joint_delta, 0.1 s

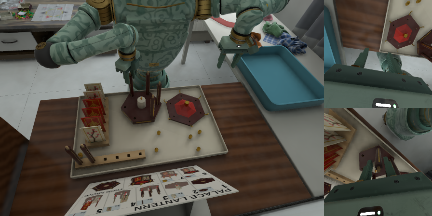R joints 91 42 -70 136 -137 132 173, 369 -150 152, 0 1 -100, -78 63 0, 32. L joints 139 57 -108 119 149 -113 92, 438 255 249, 0 1 -100, -9 -100 -1, 52. Torso joints 214. Base. Camera 954 -164 721, -57 17 -80, 20 98 7

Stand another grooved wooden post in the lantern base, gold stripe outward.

R505499503500504504500500 B500500500
